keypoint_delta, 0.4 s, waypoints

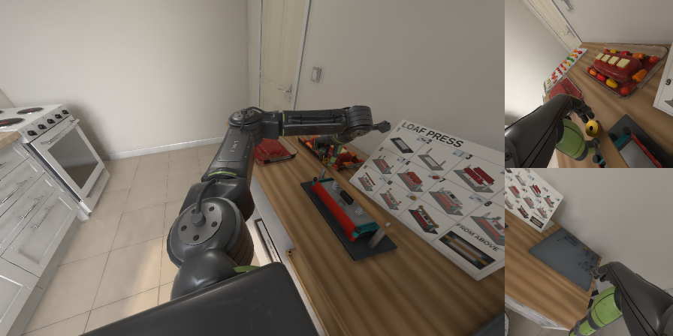R 339 137 -272, 0 100 0, 94 0 33, 96, tips 15 -12 123, 21 106 124, 4 106 125, -12 107 122, -28 104 102. L 284 365 532, 1 100 1, 7 1 -100, 36, tips 15 -21 124, 24 -72 126, 6 -72 125, -10 -41 66, -21 -39 60. Base. Head 71 37. Camera 502, 0 61 80, 100 0 0

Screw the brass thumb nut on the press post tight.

R501500500t500500500i500500500m500500500r500500500l500500500 L502502498533499526461499472t500495500i500506500m500505500l500500500 B500500500
